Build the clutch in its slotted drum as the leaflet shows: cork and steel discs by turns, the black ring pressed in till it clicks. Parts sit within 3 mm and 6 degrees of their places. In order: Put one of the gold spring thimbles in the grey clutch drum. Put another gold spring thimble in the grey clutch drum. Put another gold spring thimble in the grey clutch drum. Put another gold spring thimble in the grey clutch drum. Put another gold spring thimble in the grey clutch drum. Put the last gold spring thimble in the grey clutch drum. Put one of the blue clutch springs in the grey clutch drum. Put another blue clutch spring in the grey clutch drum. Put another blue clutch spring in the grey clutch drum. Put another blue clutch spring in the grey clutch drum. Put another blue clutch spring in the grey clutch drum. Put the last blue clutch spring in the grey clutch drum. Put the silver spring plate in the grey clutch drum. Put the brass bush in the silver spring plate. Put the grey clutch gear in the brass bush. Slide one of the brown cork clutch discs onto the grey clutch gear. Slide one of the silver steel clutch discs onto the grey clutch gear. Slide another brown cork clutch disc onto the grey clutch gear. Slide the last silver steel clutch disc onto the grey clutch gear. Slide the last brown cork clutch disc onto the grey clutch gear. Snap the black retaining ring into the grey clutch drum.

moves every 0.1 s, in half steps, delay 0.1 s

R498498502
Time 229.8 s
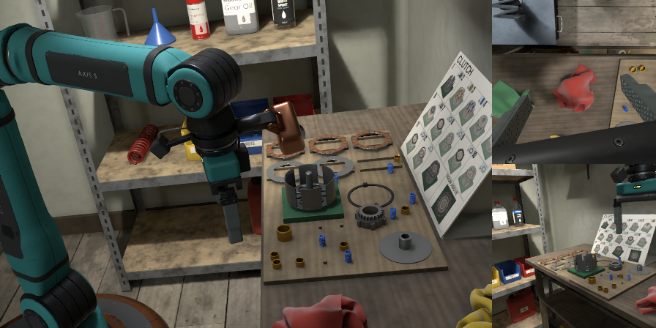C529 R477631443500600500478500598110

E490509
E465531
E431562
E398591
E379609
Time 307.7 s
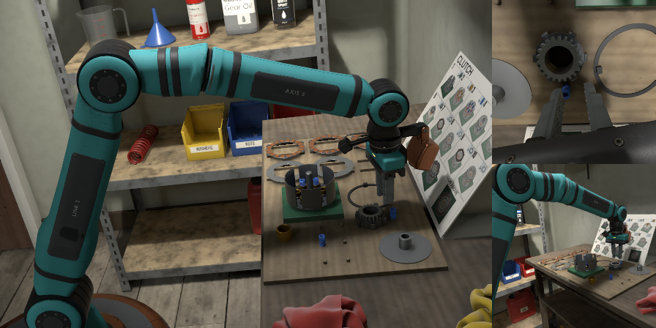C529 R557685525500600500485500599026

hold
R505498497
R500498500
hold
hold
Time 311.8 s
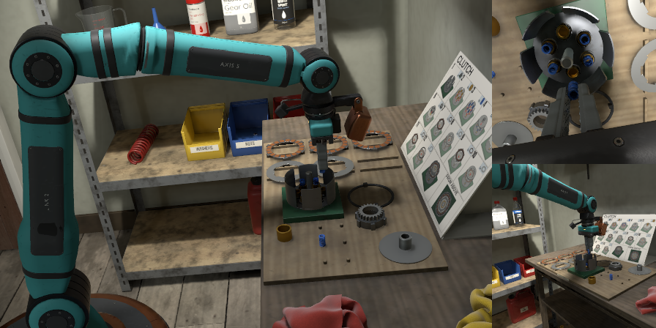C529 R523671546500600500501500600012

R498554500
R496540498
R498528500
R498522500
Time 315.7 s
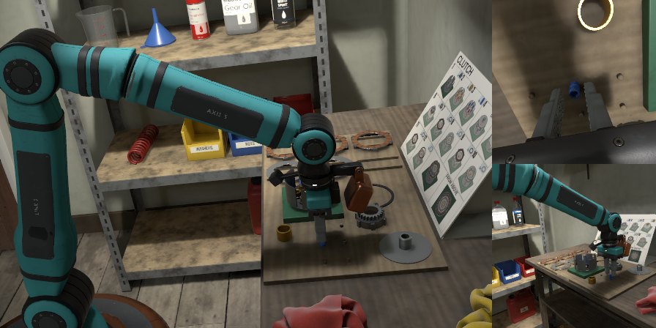C529 R516690505500600500502500600026

hold
R498502502
hold
R500498502500500500484
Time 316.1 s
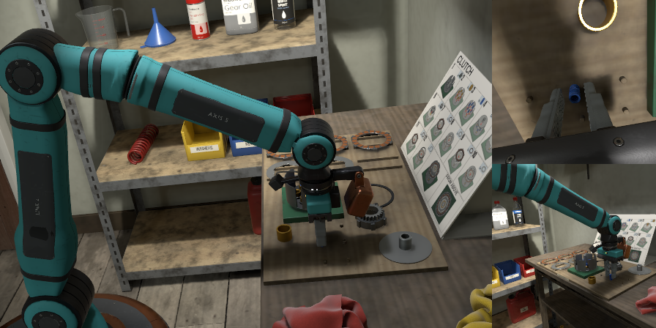C529 R516692505500600500502500600026

hold
hold
R498498500
R498488500
R498470500
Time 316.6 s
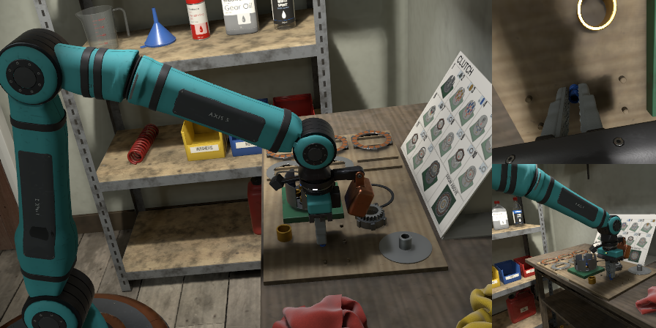C529 R516692505500600500502500600013

R496446508
R490424524
R485414548
R478416576
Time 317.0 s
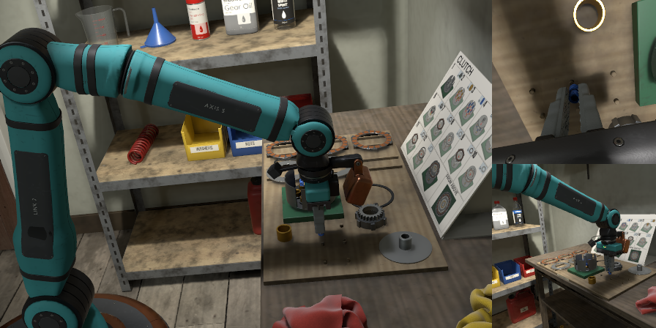C529 R515681509500600500502500600013

R474428601
R470438617
R468450623
R466462625
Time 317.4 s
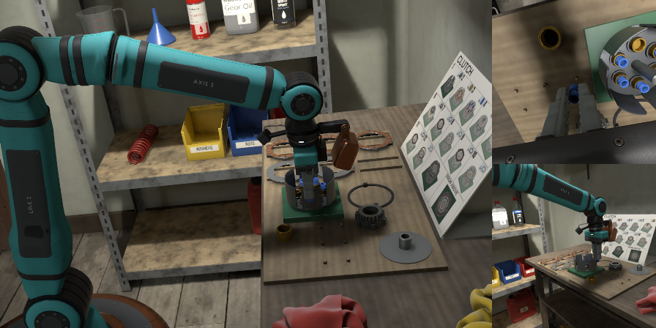C529 R511670526500600500502500600013

R468476617
R472492601
R479504572
R487512542
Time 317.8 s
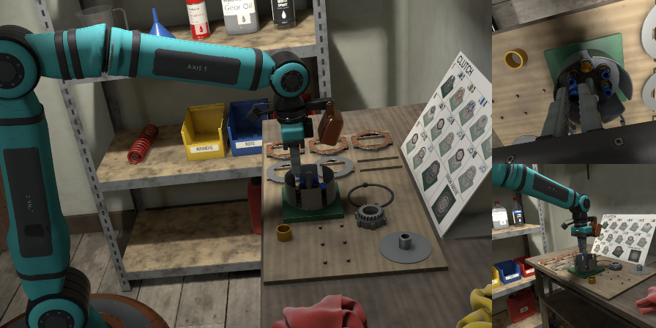C529 R507668544500600499502501600013

R492510520
R496506506
hold
hold
